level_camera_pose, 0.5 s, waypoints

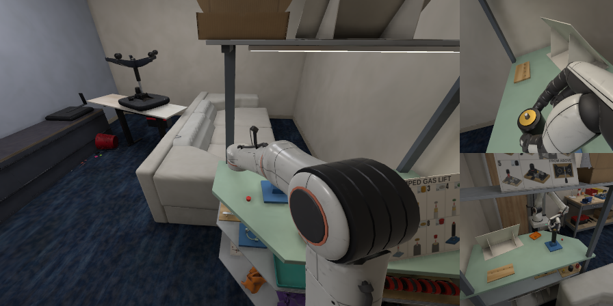R 244 479 643, 33 58 75, 92 0 -40, 27, tips 21 33 176, 21 98 177, 9 64 89, -15 61 79, -31 60 72. Base. Camera 692, 0 56 83, 100 0 0
R561620411533558575592500460027t500500500i500500500m500500500r500500500l500500500 B500500500

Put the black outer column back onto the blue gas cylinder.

R561620410533558575592500460031t500497500i500503501m500499500l501500500
